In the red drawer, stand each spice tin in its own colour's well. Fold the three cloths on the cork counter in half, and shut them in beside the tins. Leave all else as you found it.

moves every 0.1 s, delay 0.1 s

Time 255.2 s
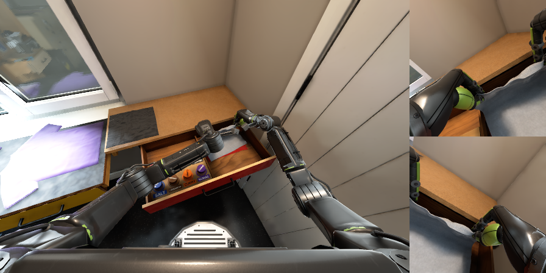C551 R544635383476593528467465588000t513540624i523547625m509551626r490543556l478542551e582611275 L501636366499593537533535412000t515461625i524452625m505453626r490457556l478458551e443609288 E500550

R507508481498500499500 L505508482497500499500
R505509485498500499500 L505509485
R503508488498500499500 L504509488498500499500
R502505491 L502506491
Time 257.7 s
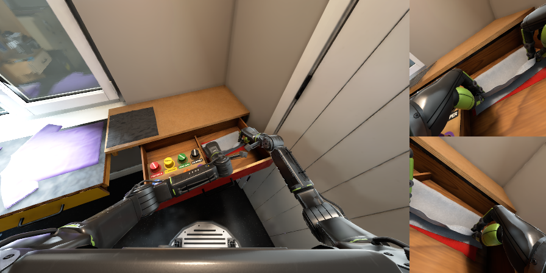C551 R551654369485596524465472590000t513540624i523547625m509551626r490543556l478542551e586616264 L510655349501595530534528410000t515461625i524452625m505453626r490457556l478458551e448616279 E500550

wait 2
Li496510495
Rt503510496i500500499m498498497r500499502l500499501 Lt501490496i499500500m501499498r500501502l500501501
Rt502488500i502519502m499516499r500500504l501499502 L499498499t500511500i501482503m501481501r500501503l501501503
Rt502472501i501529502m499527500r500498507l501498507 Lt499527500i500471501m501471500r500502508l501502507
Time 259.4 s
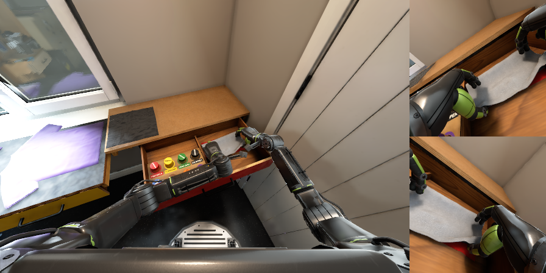C551 R551653369485596524465472590057t515511624i524582625m506583625r490540566l478539560e586616264 L510655349501595530534528410056t515489624i524418625m507418625r490460566l478461559e448616279 E500550

R499497499 L500498498
L500497499
R499498499
R499498498 L499498499
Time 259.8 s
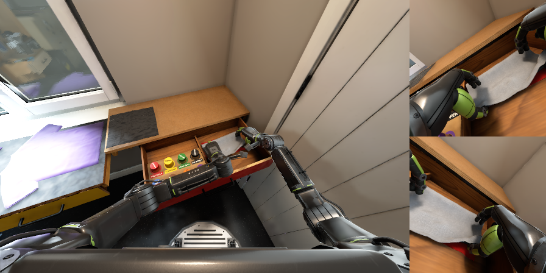C551 R551653369485596524465472590057t515511624i524582625m506583625r490540566l478539560e586616264 L510654349501595530534528410056t515489624i524418625m507418625r490460566l478461559e448616279 E500550

R500497498 L499498498
L499498498
R500497499 L500497499
R499497498 L500497499
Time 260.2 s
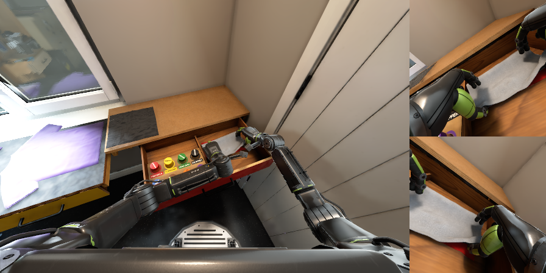C551 R551652369485596524465472590057t515511624i524582625m506583625r490540566l478539560e587616263 L510654348501595530534528410056t515489624i524418625m507418625r490460566l478461559e448616279 E500550

R499496498 L500496498
R499495498 L499495498
R500493498 L499493498
R500490498 L499491498
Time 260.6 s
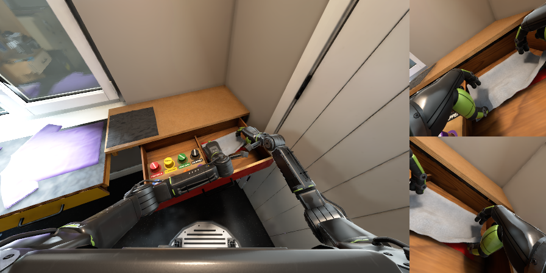C551 R551651368485596524465472590057t515511624i524582625m506583625r490540566l478539560e587616263 L510652348501595530534528410056t515489624i524418625m507418625r490460566l478461559e448616279 E500550

R499486498 L499487498
R499483498 L499484498
R499481498 L499481498
R499479498 L499479498
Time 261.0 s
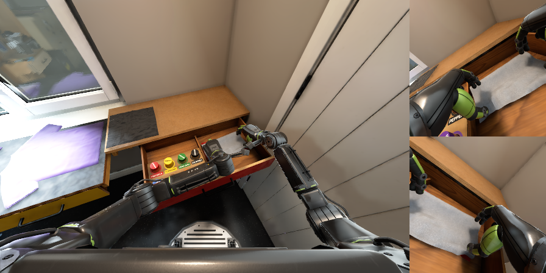C551 R551645368485596524465472590057t515511624i524582625m506583625r490540566l478539560e589615263 L510647347501595530534528410056t515489624i524418625m507418625r490460566l478461559e448615280 E500550

R500479498 L499479498e499495507
R500481498 L499481498
R499488499 L499489498
hold
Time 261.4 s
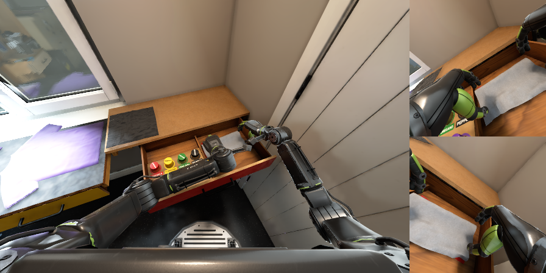C551 R552637367485596524466472590057t515511624i524582625m506583625r490540566l478539560e590614264 L510639347501595530534528410056t515489624i524418625m507418625r490460566l478461559e447614282 E500550

hold
hold
R499497499 L499496499
R499490499e497493500 L499490499e500491500
R499481499e497484500 L499481500e500482500
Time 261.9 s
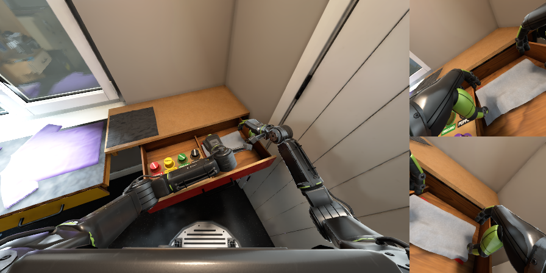C551 R551637367485596524465472590057t515511624i524582625m506583625r490540566l478539560e590613264 L510638347501595530534527410056t515489624i524418625m507418625r490460566l478461559e447613282 E500550

R499474499e499478500 L499475500e500477501
R499473499e501478501 L499473499e501478501
R500476499e501479501 L500476499e501479501
R499479499e500479500 L500479499e500479500
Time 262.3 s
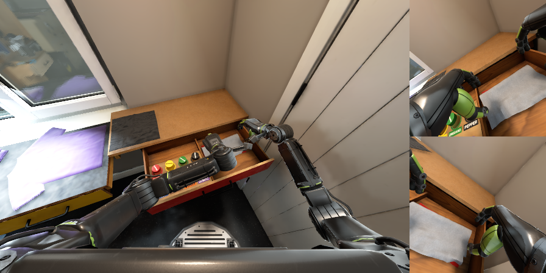C551 R551635367485596524465472590057t515511624i524582625m506583625r490540566l478539560e590612265 L510637347502595530534528410056t515489624i524418625m507418625r490460566l478461559e448612283 E500550

R499485499e499480499 L499486499e499480498
L499493499e499489498
Le500497499
hold
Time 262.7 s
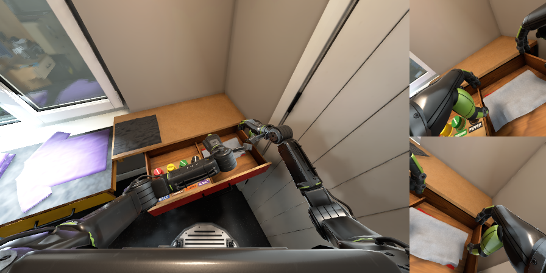C551 R551638367485596524465472590057t515511624i524582625m506583625r490540566l478539560e589614264 L510639347501595530534527410056t515489624i524418625m507418625r490460566l478461559e447614282 E500550

hold
L499498499
B500501502
B498509510
B494521526
